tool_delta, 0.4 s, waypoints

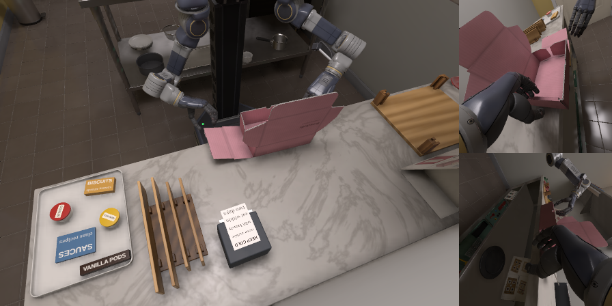R -74 737 625, 37 79 -50, 92 -23 32, 44, tips 15 17 124, 21 76 125, 4 76 125, -12 76 122, -28 78 109. L 307 653 650, -13 99 -6, 65 13 75, 35, tips 15 -22 125, 21 -72 126, 4 -72 125, -13 -73 121, -28 -74 109. Base. Camera 1567, 2 83 55, 100 -3 0

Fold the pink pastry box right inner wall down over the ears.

R500499500500501500501t500499500i500500500m500501500r500500500l500501500 L499503522500500500499t500500500i500500500m500500499r500500500l500501500 B500500500
